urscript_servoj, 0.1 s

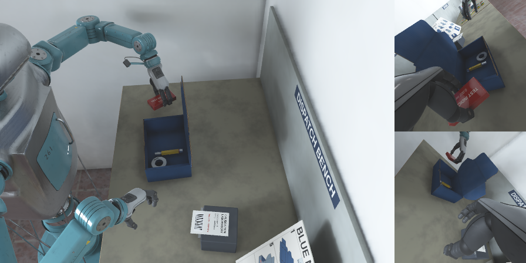R joints 45 61 -29 126 77 -70 -12, 446 -222 145, 17 -1 -99, 52 85 8, 67, tips 15 5 124, 21 88 125, 4 88 126. L joints 70 71 -61 110 95 -61 -21, 469 279 125, 1 0 -100, -57 82 0, 46, tips 15 -14 124, 21 -76 125, 4 -76 125. Torso joints 301. Base. Camera 634 -677 1046, -2 65 -76, 100 -1 -3
servoj([0.7791, 1.0613, -0.4982, 2.1998, 1.3422, -1.2286, -0.2025]) # right
rq_move(76) # right
set_thumb([0.015, 0.005, 0.124]) # right
set_index([0.021, 0.088, 0.125]) # right
set_middle([0.004, 0.088, 0.126]) # right
servoj([1.2218, 1.2337, -1.0602, 1.9280, 1.6548, -1.0611, -0.3633]) # left
rq_move(132) # left
set_thumb([0.015, -0.014, 0.124]) # left
set_index([0.021, -0.076, 0.125]) # left
set_middle([0.004, -0.076, 0.125]) # left
set_torso([0.301])
set_base([0.000, 0.000, 0.0000])

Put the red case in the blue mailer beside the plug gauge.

servoj([0.7784, 1.0617, -0.4979, 2.1993, 1.3428, -1.2277, -0.2034]) # right
rq_move(77) # right
set_thumb([0.015, 0.005, 0.125]) # right
servoj([1.2492, 1.1036, -1.0686, 1.9539, 1.6122, -1.1147, -0.3197]) # left
rq_move(171) # left
set_thumb([0.016, -0.037, 0.120]) # left
set_index([0.020, -0.062, 0.122]) # left
set_middle([0.004, -0.067, 0.123]) # left
